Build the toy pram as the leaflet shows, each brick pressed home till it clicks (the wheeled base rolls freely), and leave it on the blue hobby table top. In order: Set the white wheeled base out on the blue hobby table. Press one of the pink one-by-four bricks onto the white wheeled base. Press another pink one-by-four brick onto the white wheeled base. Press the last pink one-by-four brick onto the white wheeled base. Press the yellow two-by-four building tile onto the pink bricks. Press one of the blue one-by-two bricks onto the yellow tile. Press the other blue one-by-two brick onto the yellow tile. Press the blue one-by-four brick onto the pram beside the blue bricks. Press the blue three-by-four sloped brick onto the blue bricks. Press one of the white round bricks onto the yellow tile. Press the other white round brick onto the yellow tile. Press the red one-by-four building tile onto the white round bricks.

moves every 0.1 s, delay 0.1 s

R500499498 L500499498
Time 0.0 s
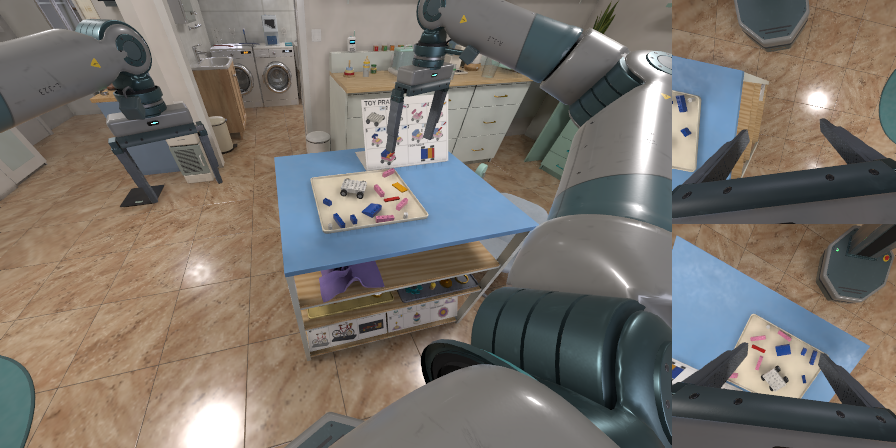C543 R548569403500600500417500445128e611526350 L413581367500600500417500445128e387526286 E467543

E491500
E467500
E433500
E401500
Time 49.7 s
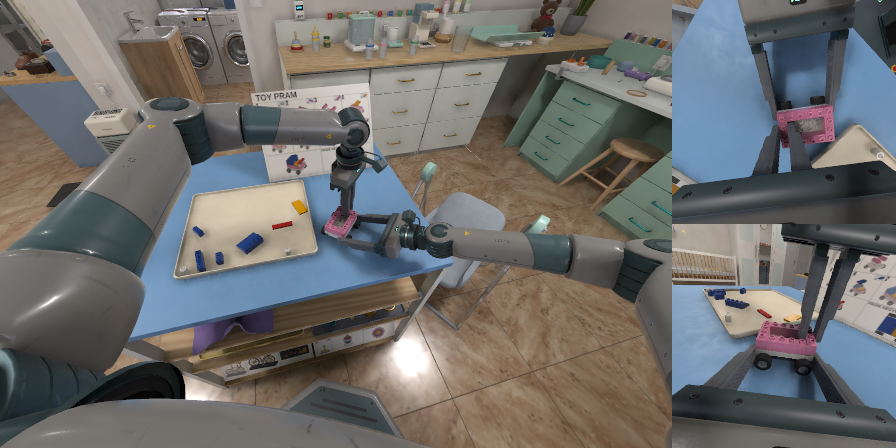C548 R507639370416534542545500589095e630584299 L508632381500600500455500411015e428553355 E512549

hold
hold
hold
hold
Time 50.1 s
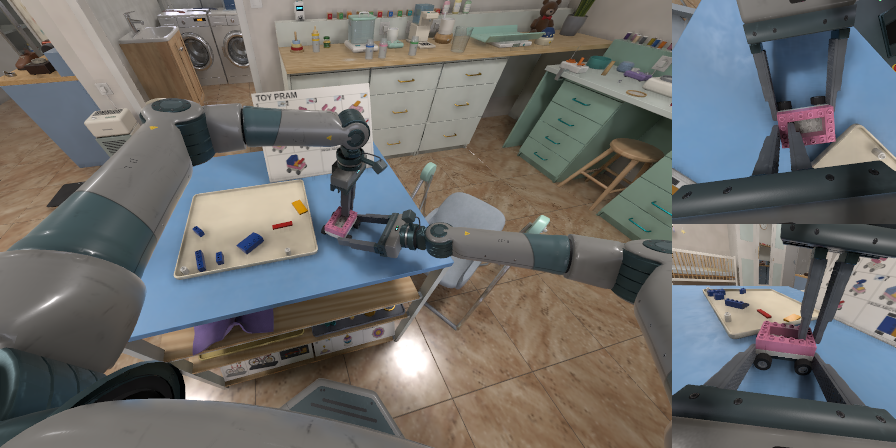C548 R508639370416534543545500589095e630584299 L508633381500600501455501411015e428554356 E512549

hold
L499504499
L499500499
L499499499
L499499498500500500515
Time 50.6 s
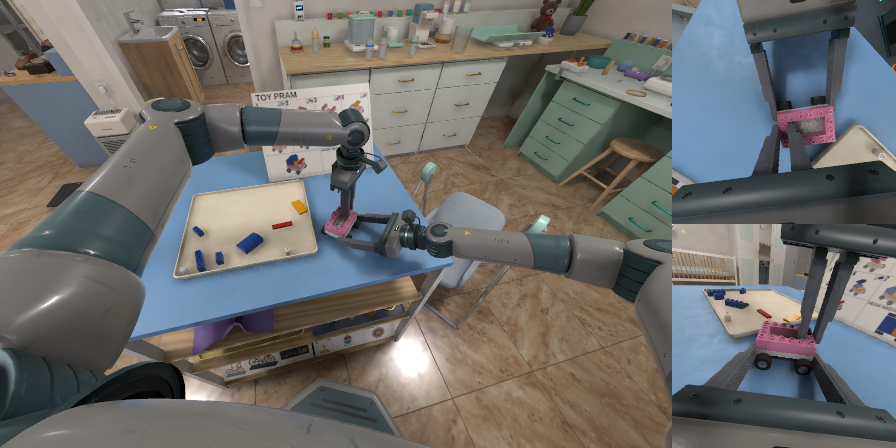C548 R507639370416534543545500589095e630584299 L508632381500600501455500411015e428553355 E512549

hold
hold
L500499499
L500498499
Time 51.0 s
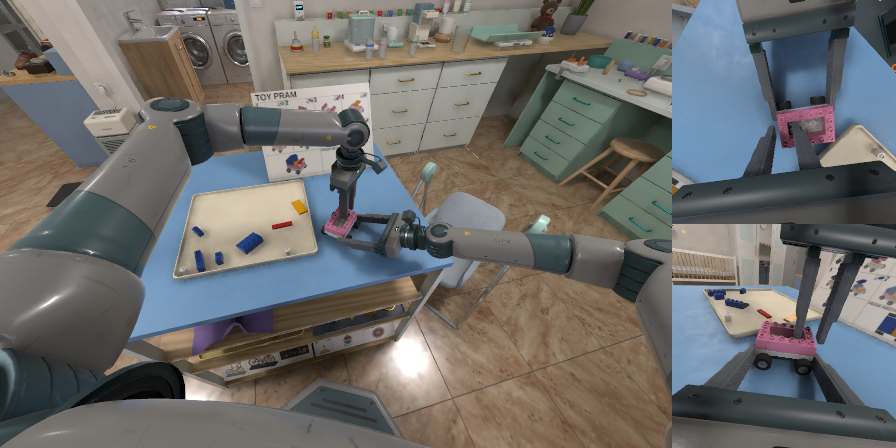C548 R507639370416534542545500589095e630584299 L508632381500600501455500411030e427553355 E512549

L500493499
L500488499
L500483499
L499481500500499500500
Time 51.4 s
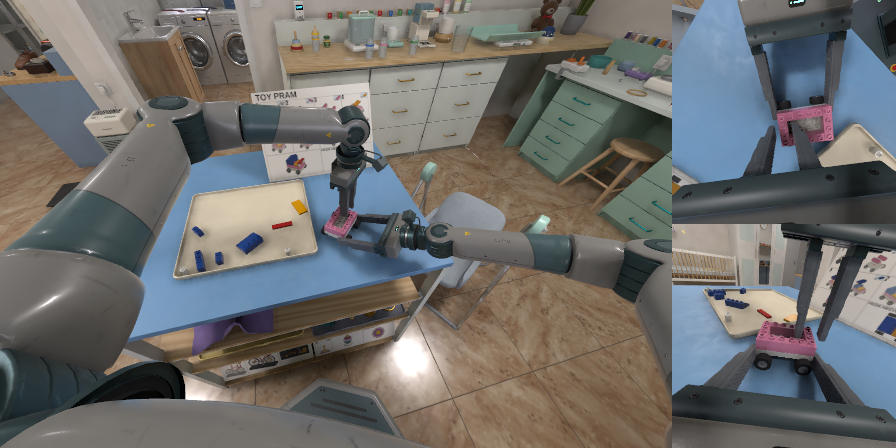C548 R507639370416534542545500589095e630584299 L508630381500600500455500411030e427552355 E512549

L494486502500495500500
L486492504500490500540
L472497509500481500540e481496497
L460499513500472500535
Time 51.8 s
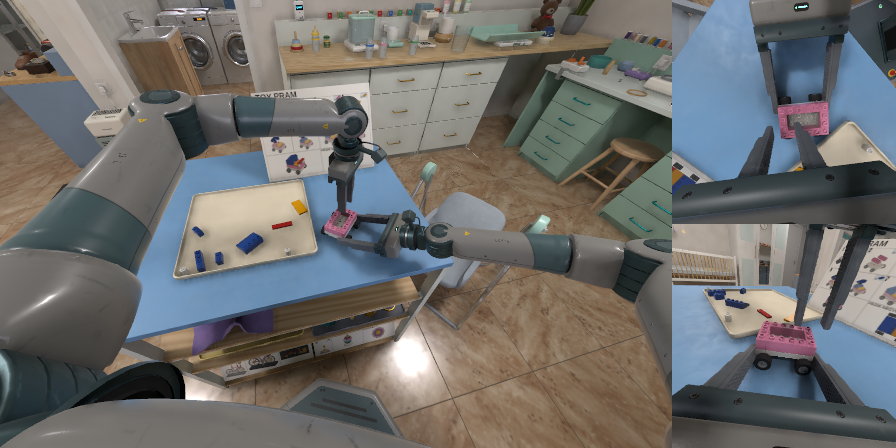C548 R507639370416534542545500589095e630584299 L505626382500600501462500408053e426550355 E512549

L449499517500464500500
L443500519500459499500
L440501520500457499500
L441504520500457500500
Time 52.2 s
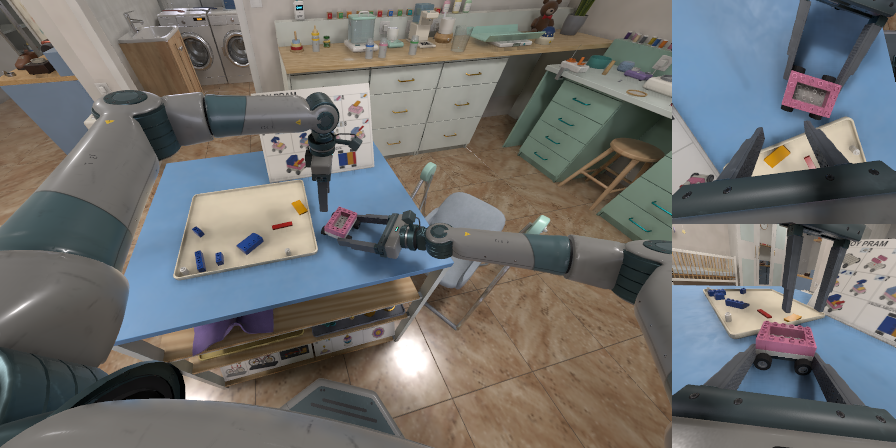C548 R507639370416534542545500589095e630584298 L488626388500600500503500400072e413549352 E512549

L447510518500462500500
L456515515500468500500
L470513510500478500500
L482508505500487501500
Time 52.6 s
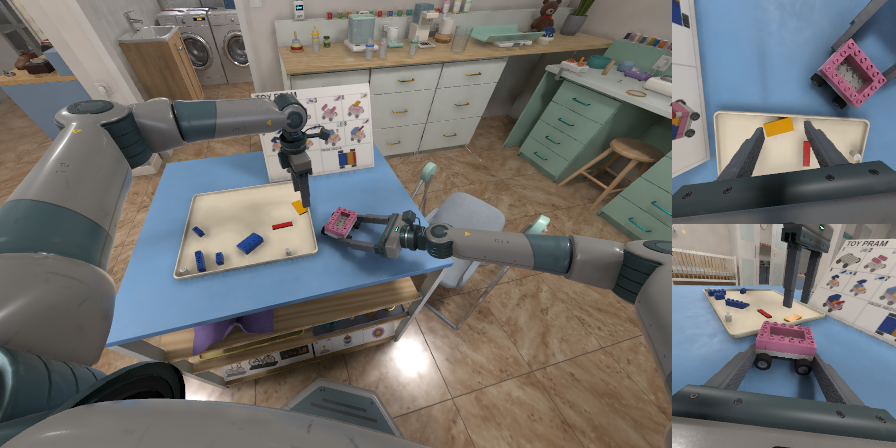C548 R508639370416534542545500589095e631584298 L471630394501600500546500411072e401551348 E512549

L492502502500494501500
hold
hold
L500499499
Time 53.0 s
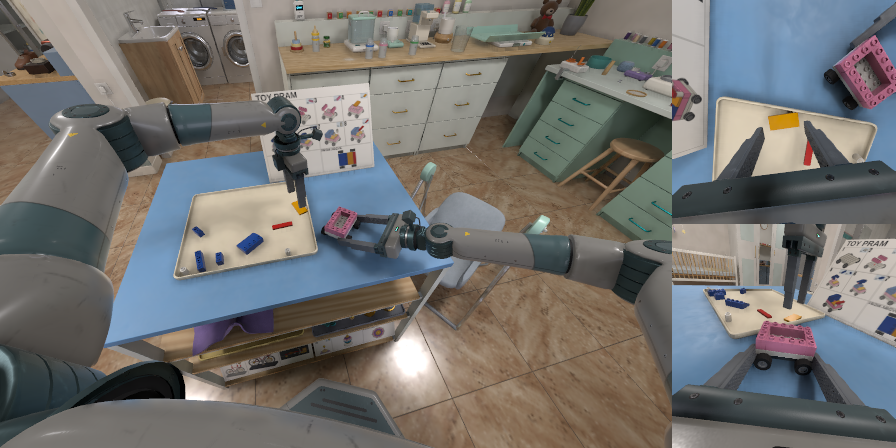C548 R508639370416534542545500589095e630584299 L467632395500600500553500415072e398553347 E512549

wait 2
L500501499
L500504499
L500511499
L501517499
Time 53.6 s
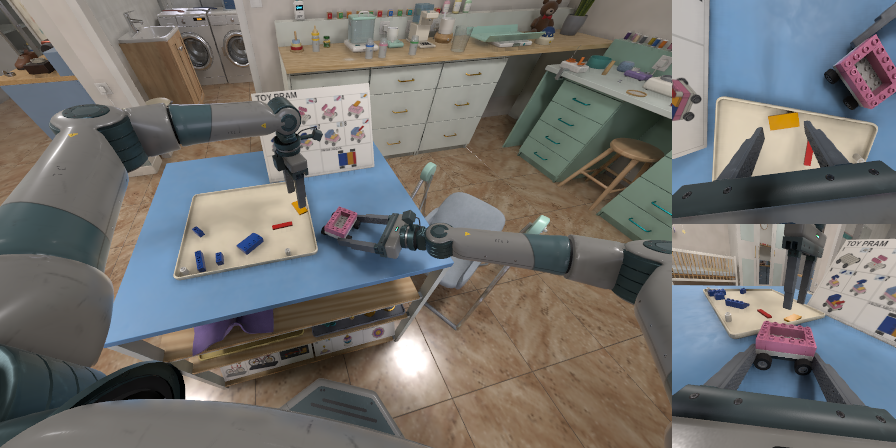C548 R508639370416534542545500589095e630584299 L467632395500600500553500415072e398553347 E512549

L501522499
L500523499e504511501
L500517499e502507500
L500510499
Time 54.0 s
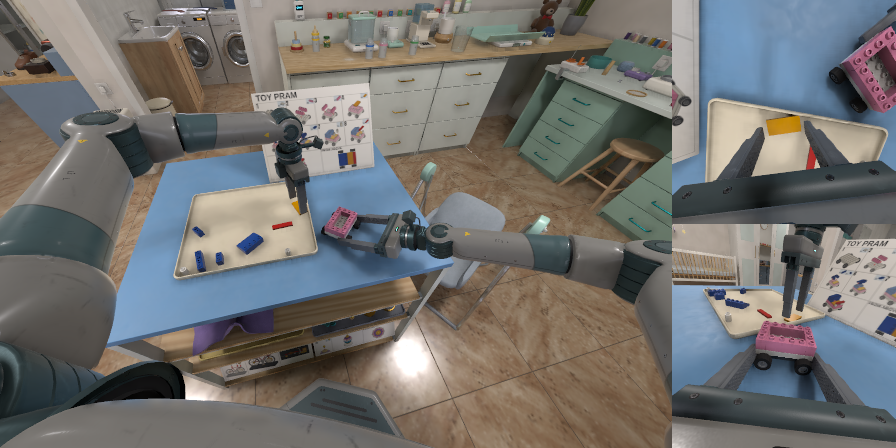C548 R508639370416534542545500589095e630584298 L468639395500600500553500415072e399556347 E512549

L500505499
L500502499501500500460
L500500499501500500460
L500499499500500500490
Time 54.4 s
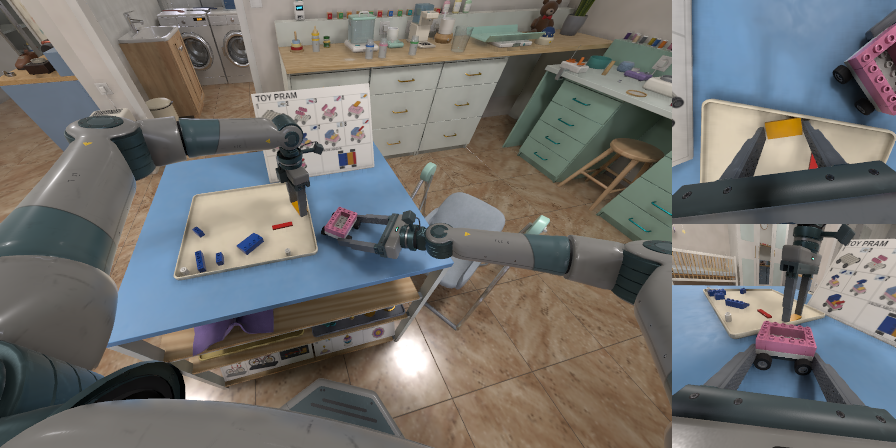C548 R508639370416534542545500589095e630584298 L467642395500600500553500415063e399557347 E512549

L500499499500500500490
L500498499500500500490
L500494499
L500488499
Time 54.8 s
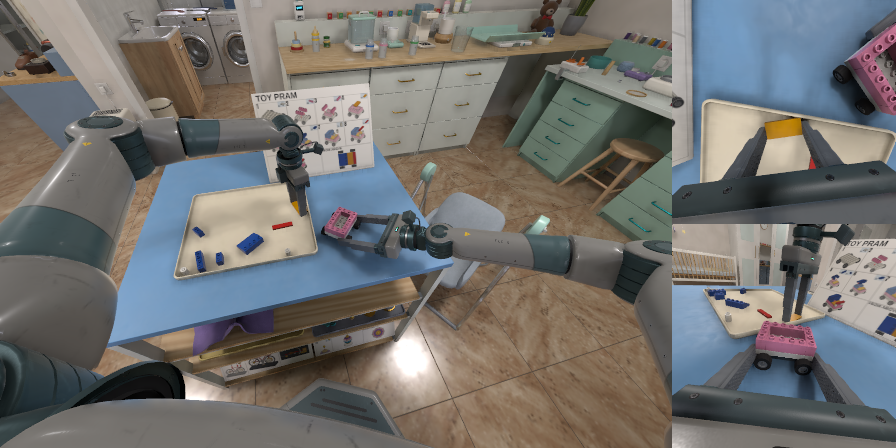C548 R508639370416534542545500589095e630584298 L467642395500600500553500415063e399557347 E512549

L500478499
L500472499
L502475498500499500500
L505482495500498500500
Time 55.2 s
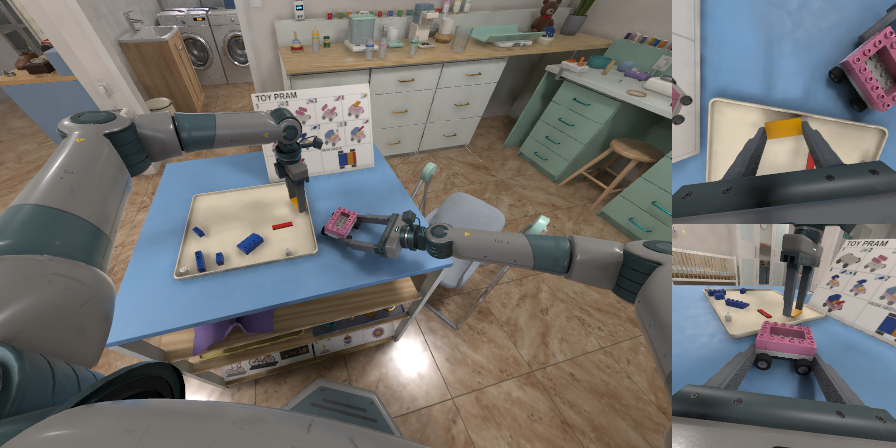C548 R508639370416534542545500589095e630584298 L467636395500600500553500415063e398555347 E512549

L513484488500494500500
L524480480500489500500
L538480469500483500500
L548484460499478500500e526490510
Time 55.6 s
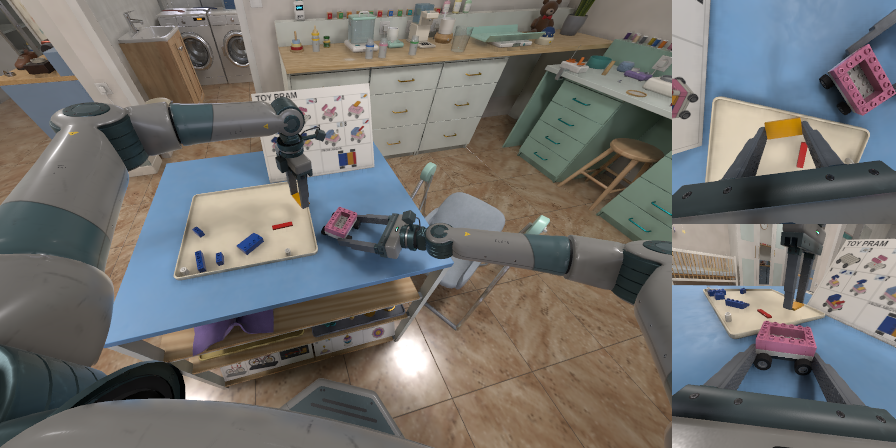C548 R508639370416534542545500589095e631584298 L471630392500600501558500419063e399552347 E512549

L555490454499475500500
L556495452500474500500
L551498456500476500500
L542500463500480500500
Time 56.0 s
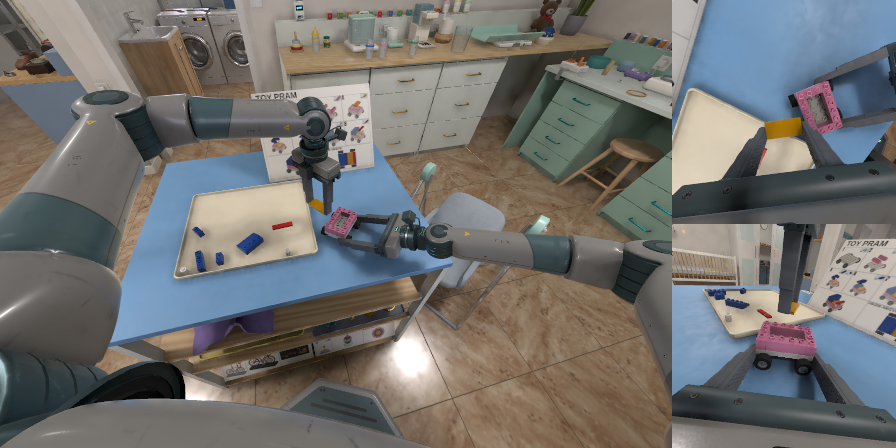C548 R507639370416534542545500589095e630584299 L489626378500600501578501438063e409548351 E512549

L529500475499486499500
L517501484499492499500
hold
L503500497
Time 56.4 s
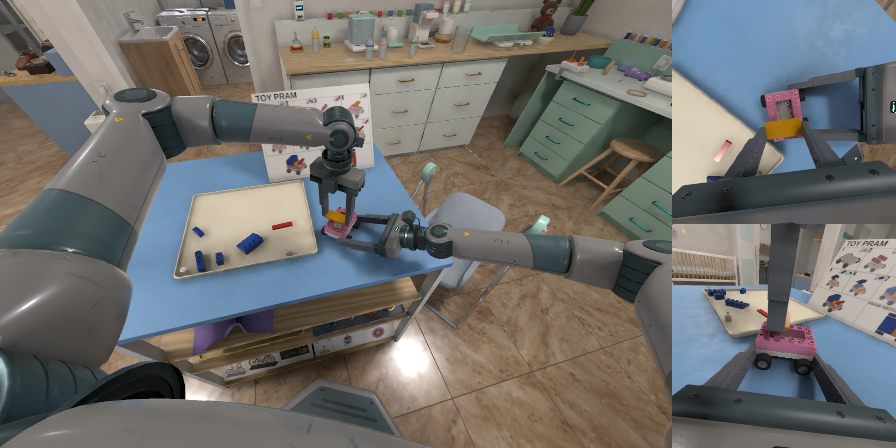C548 R507639370416534542545500589095e630584299 L500626368500600500589500454063e417549353 E512549

L501499499
hold
hold
L499501499
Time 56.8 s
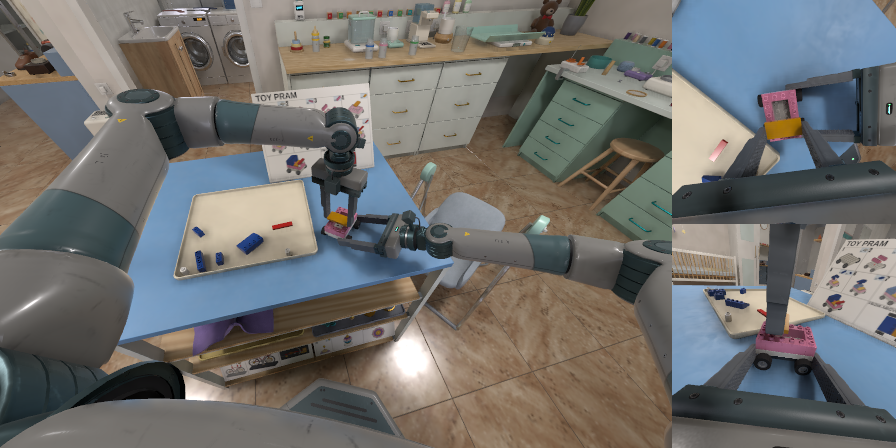C548 R507639370416534542545500589095e630584299 L501626367500600500589500455063e418549353 E512549

L499503500501499500500
L499506500
L500507500
L500508499500500500500
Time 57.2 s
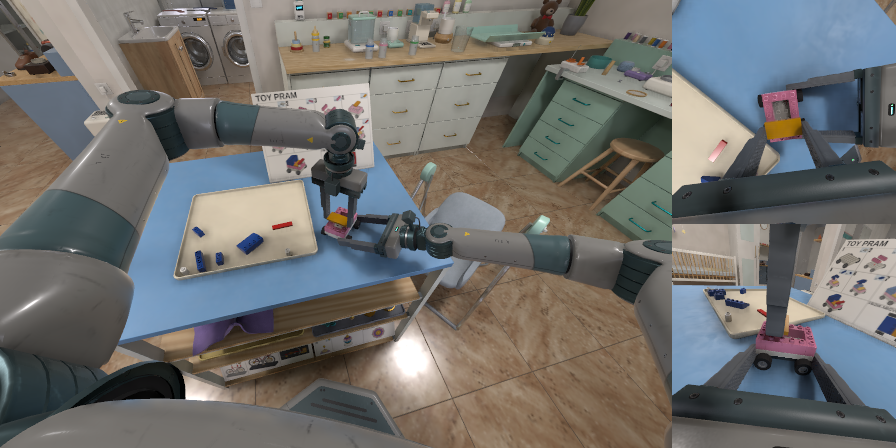C548 R507639370416534542545500589095e630584299 L501627368500600500590500456063e418550353 E512549

L500507499
L500507499
L500507499
L499509499
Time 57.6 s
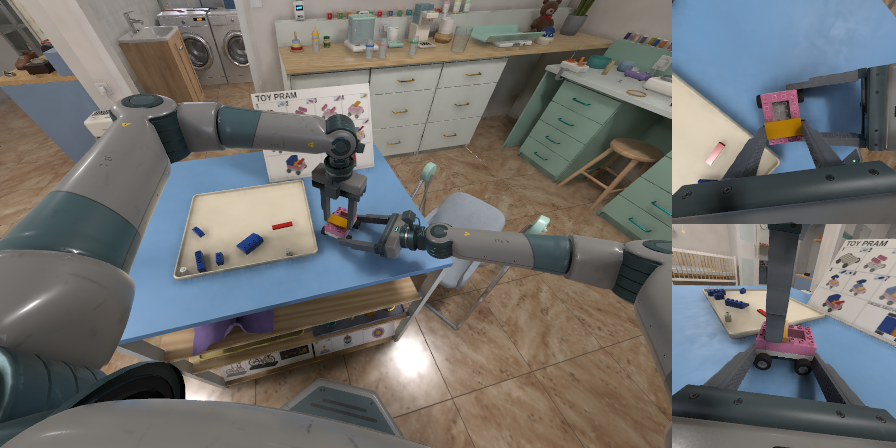C548 R507639370416534542545500589095e630584299 L501630368500600500589500455063e418551353 E512549

L499511499
L500510499
hold
hold
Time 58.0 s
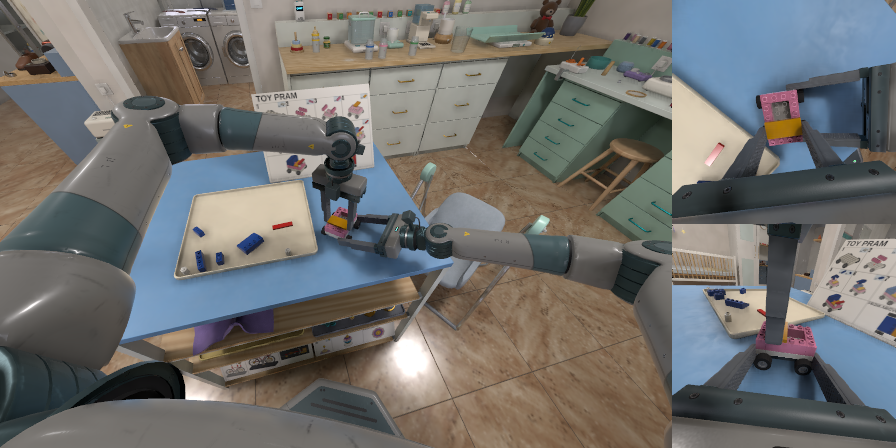C548 R508640370416534542545500589095e630584299 L501631368500600500589500455063e418552354 E512549

hold
hold
L499509499
hold
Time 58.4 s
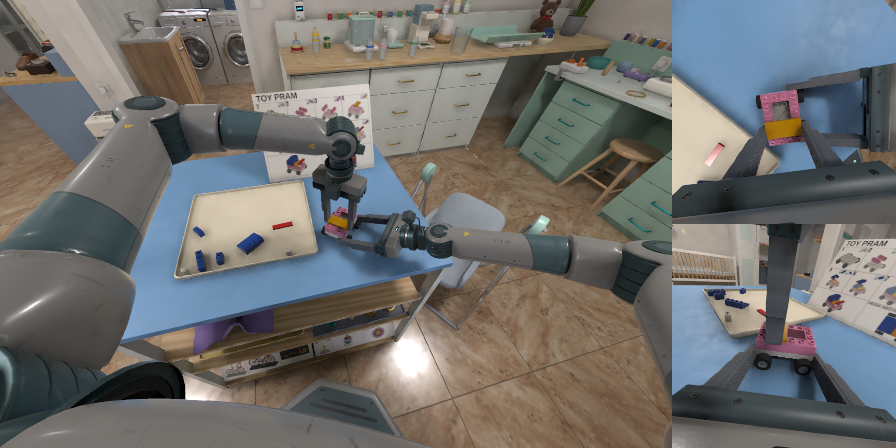C548 R508639370416534542545500589095e630584299 L501631368500600500589500455063e419552354 E512549

L499507499
L499502499
L499500499
L499499499
L499499499500500500515
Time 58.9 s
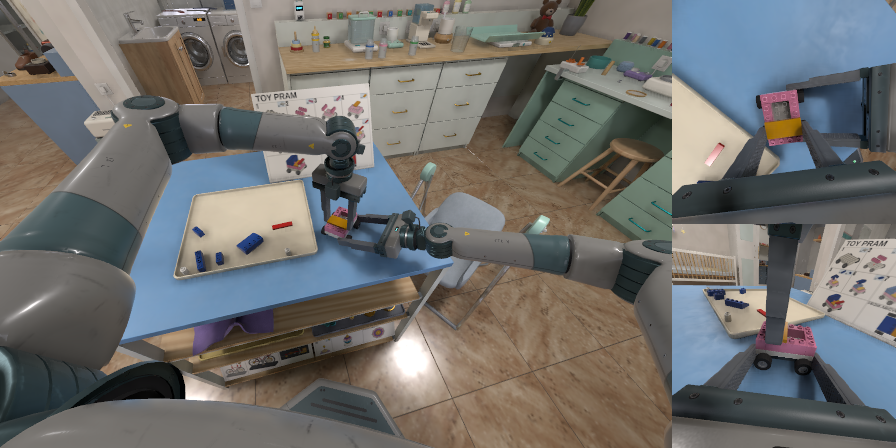C548 R507639370416534542545500589095e630584299 L501631368500600500589500455063e418552353 E512549

hold
hold
L500499499
L500497499
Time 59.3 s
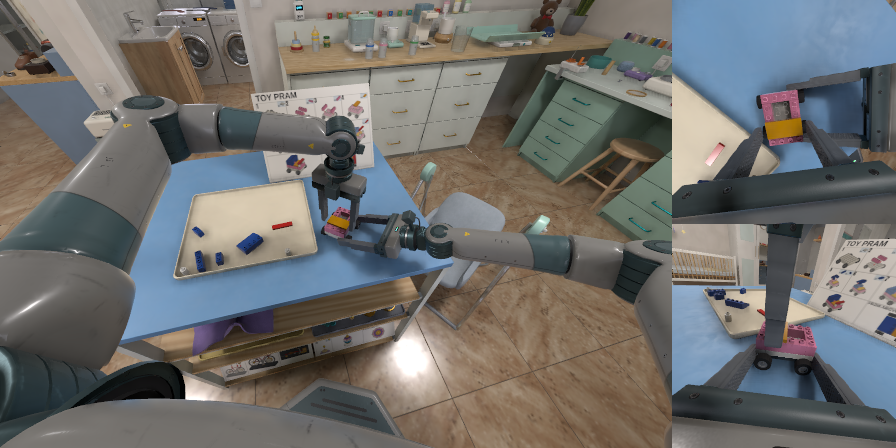C548 R507639370416534542545500589095e630584299 L501631368500600500589500455078e418552353 E512549

L500491499
L500487499
L499486498500499500500
L493489497500498500460
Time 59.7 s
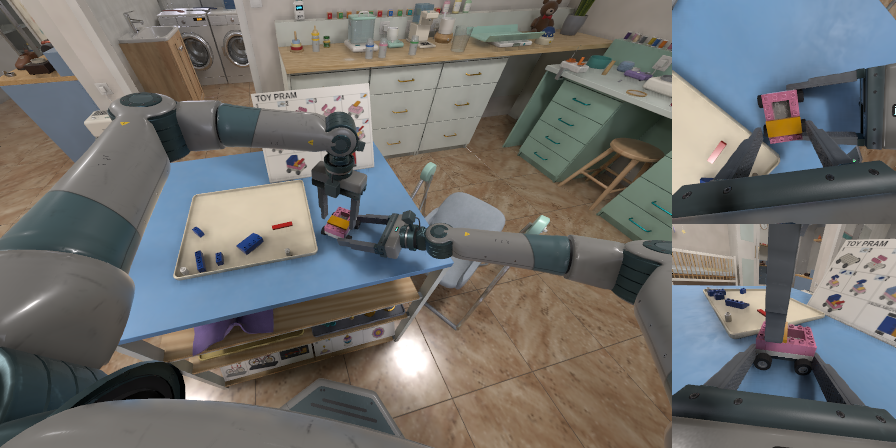C548 R507639370416534542545500589095e630584299 L501628368500600500589500455078e418551353 E512549

L483493494500495500460
L467497490500491500460e470497492
L450499485500486500500e452497485
L436500481500482500500e439498478
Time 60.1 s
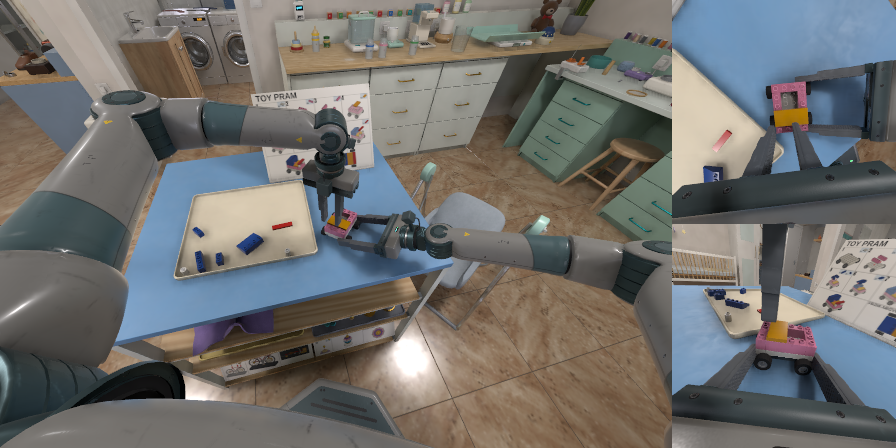C549 R507640370416534542545500589095e630585298 L494627365500600500592500462031e413550352 E512549

L427500477500480500500e429499470
L423500476500478500500
L422502476499478500500
L422505476499478500500
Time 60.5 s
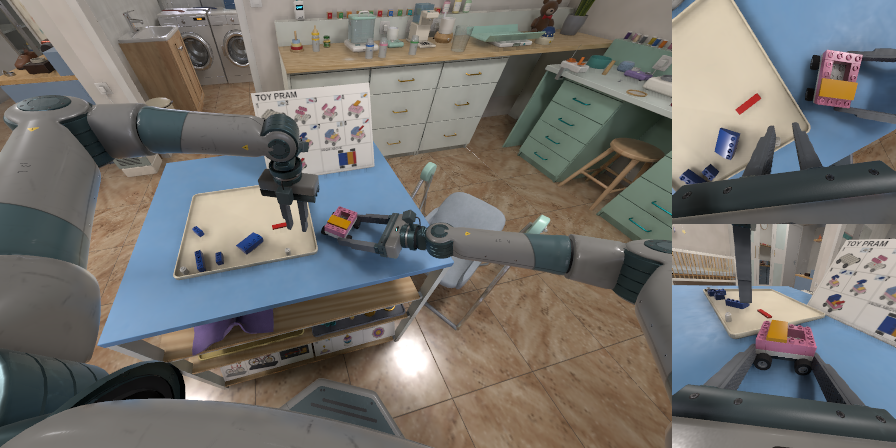C548 R508639370416534542545500589095e631584299 L470626358500600501599500485031e390548342 E512549

L421509476499478500500
L422510475499478501500e437506442
L422511475499478501500e441504438
L427509477500479501500
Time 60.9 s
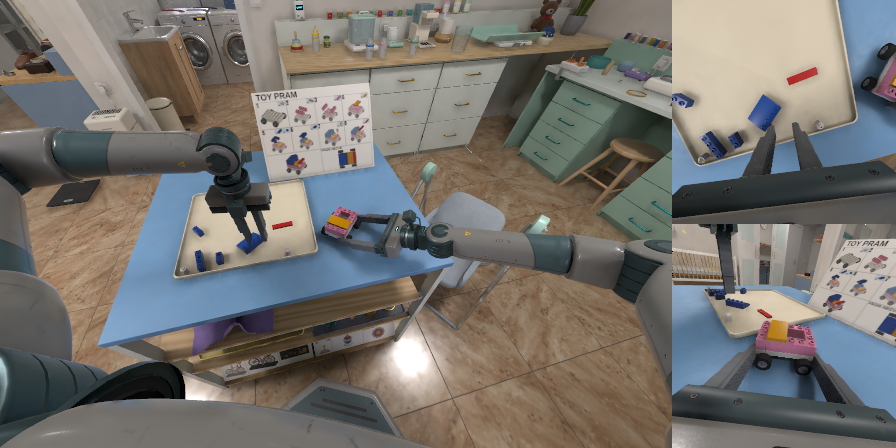C548 R508639370416534542545500589095e631584299 L443629350501600500599499511031e366550324 E512549

L436507479500482501500
L450504483500486501500
L468501489500491501500
L483500494500494501500
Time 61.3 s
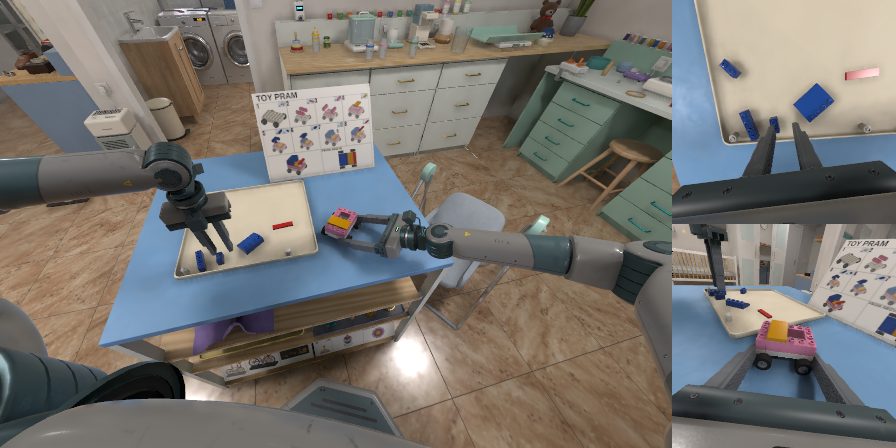C548 R508639370416534542545500589095e631584299 L422632344501600501595499532031e350552303 E512549

L493499498
L498499499
hold
hold
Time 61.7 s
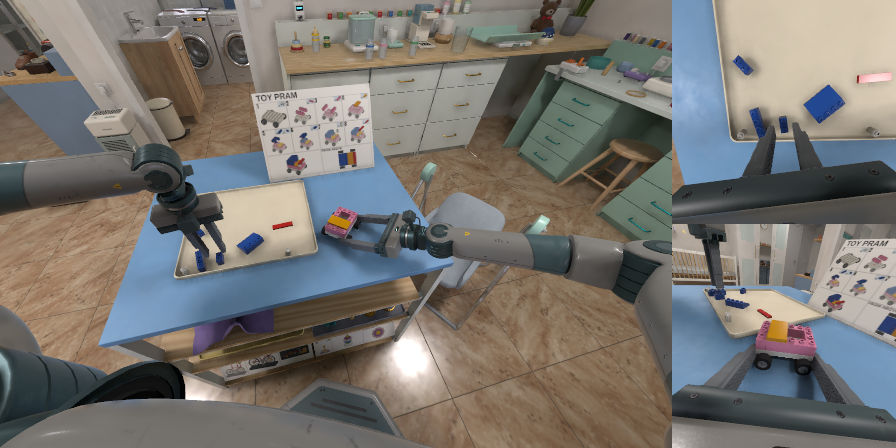C548 R508639370416534542545500589095e631584299 L418632343500600501594500535031e347552298 E512549

hold
hold
hold
hold
hold
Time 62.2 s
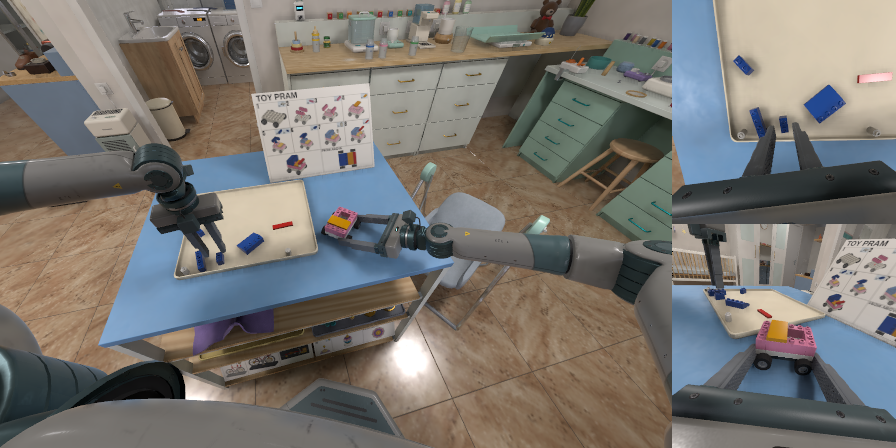C548 R508639370416534542545500589095e631584299 L418632343500600501594500535031e347552298 E512549

L500502499500501500500
L500507500
L500516500
L500523499
L501521499
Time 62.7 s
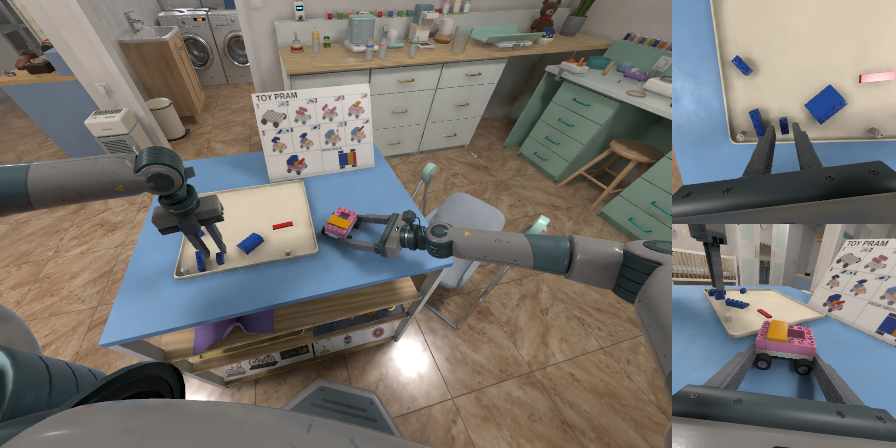C548 R508639370416534542545500589095e631584299 L418634343500600500594500534031e347553299 E512549

L501516499
hold
L500503499500500500469
hold
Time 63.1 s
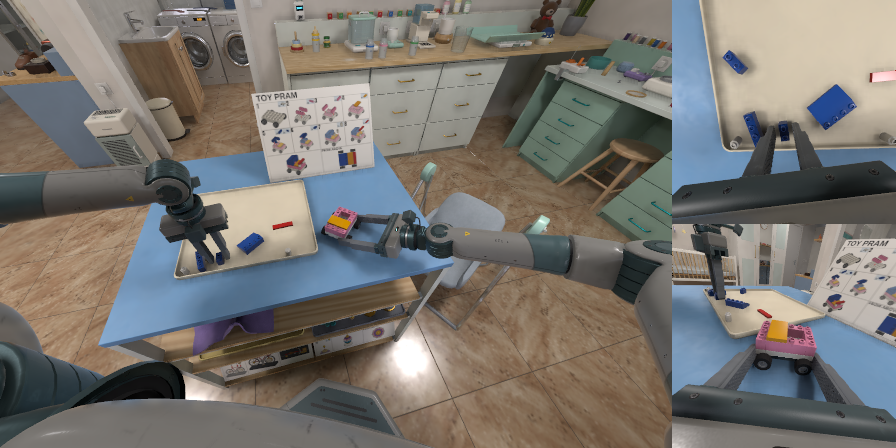C548 R508639370416534542545500589095e631584299 L418641343500600500594500534031e348555300 E512549

hold
L501499499
L501498499
L501494499
L501488499
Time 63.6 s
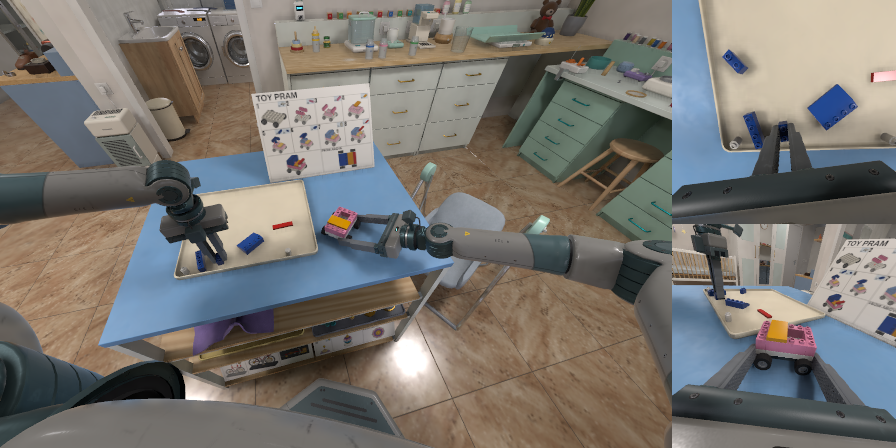C548 R508639370416534542545500589095e631584299 L418641343500600500594500534015e348555300 E512549

L501478499
L501472499
L502476500500501500500
L505484501500502500500
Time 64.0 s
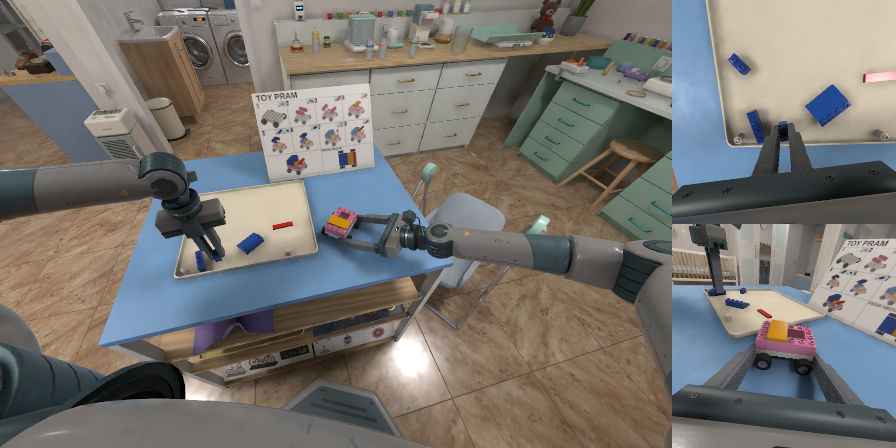C548 R508639370416534542545500589095e631584299 L418635343500600500594500534015e347553299 E512549

L516493504500504500500e509496518
L529495508500507500500e518495531
L546495514500511500500
L559493518500515500500
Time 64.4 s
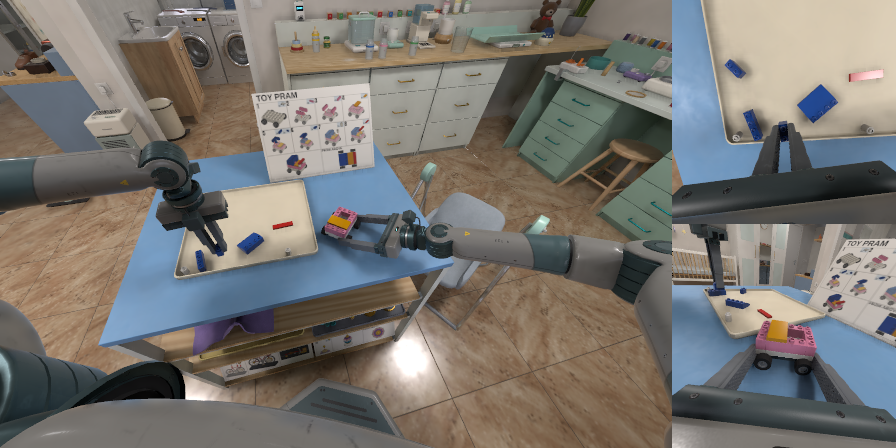C548 R508639370416534542545500589095e631584299 L423631345500600500595500530015e350552303 E512549

L569491521500517500500
L573488522500518500500e557494563
L575487522500519500500e562493560
Re499501501 L575487522501519499500e565491554
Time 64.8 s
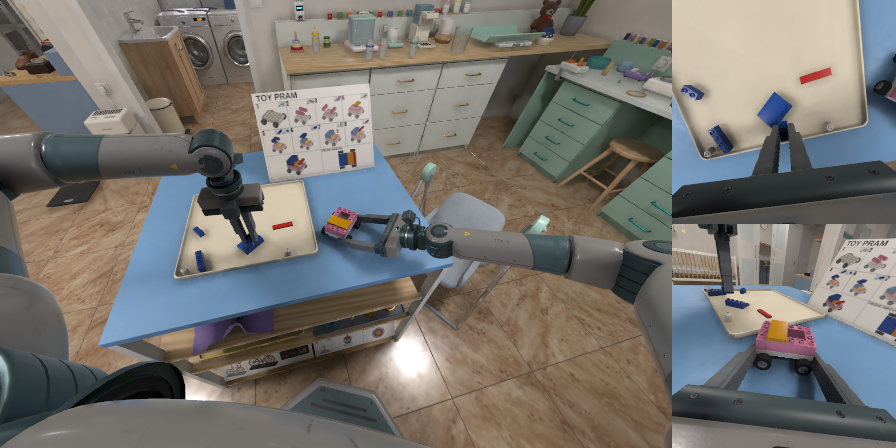C548 R508639370416534542545500589095e631584299 L444629352500600500599500512015e365551324 E512549

L575489521501519499500
L575490522501518499500
L575493522500518500500
L575496523500518500500
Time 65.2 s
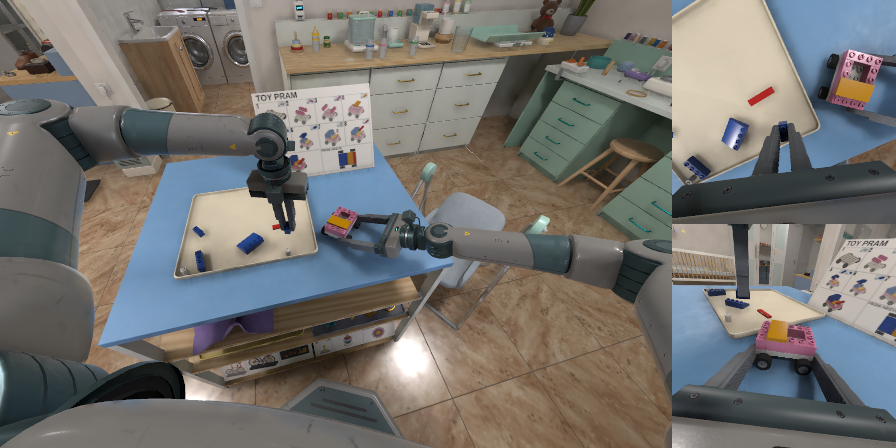C548 R508639370416534542545500589095e630584299 L470625360500600500599500489015e388548341 E512549

L574498522501519499500e572499528
L572499521501518499500
L563499519501516499500
L552499516501513499500
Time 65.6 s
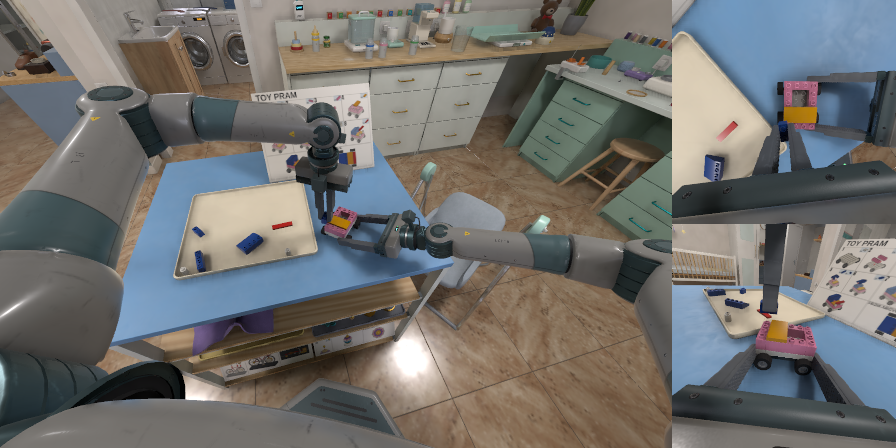C548 R507639370416534542545500589095e630584299 L495624368499600499595500468015e413547352 E512549

L535501511501509499500
L521502506501505499500
hold
hold
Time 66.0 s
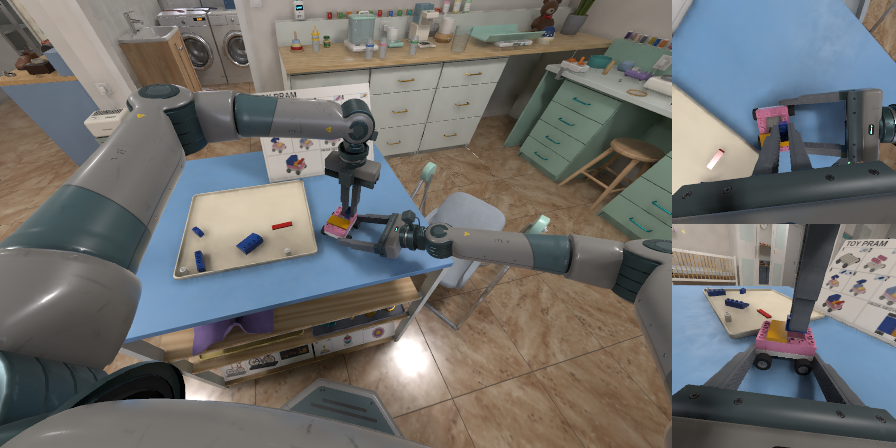C548 R507639370416534542545500589095e630584299 L510624372500600500590500456015e427548355 E512549

L500500500
hold
hold
hold
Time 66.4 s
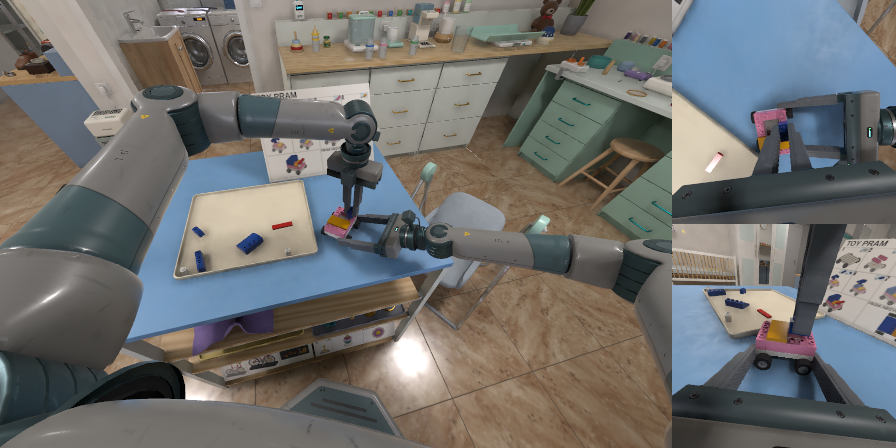C548 R507639370416534542545500589095e630584299 L511625373500600500590500456015e428548355 E512549

hold
L499501499
L499504499500501500500
L499506499
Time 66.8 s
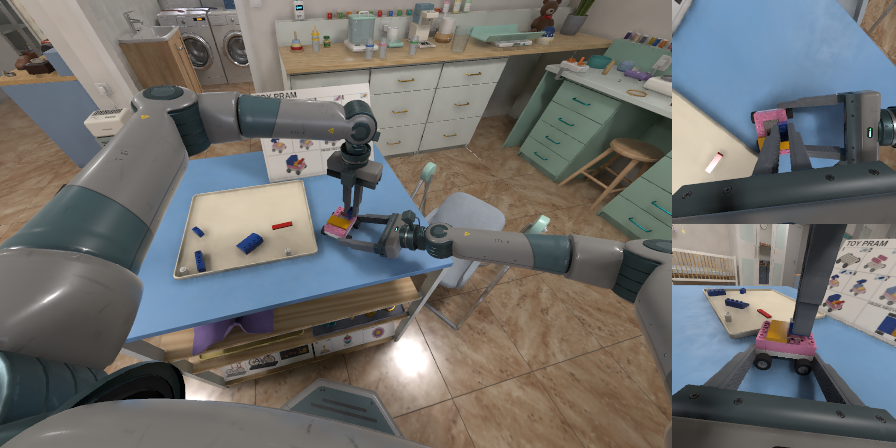C548 R507639370416534542545500589095e630584299 L511625373500600500590500455015e428548355 E512549

L500507500
L500507500
L500507499
L500506499
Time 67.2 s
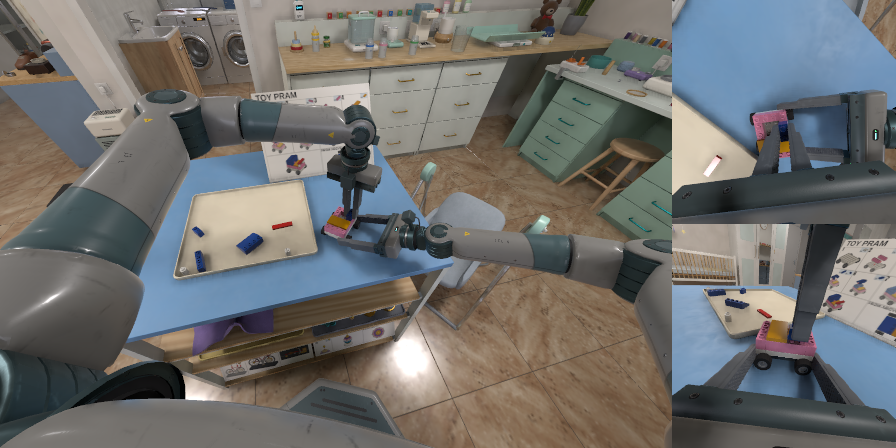C548 R507639370416534542545500589095e630584299 L511628373500600500589500455015e428550355 E512549

L500506499
L500507499
L499507499
L499506499
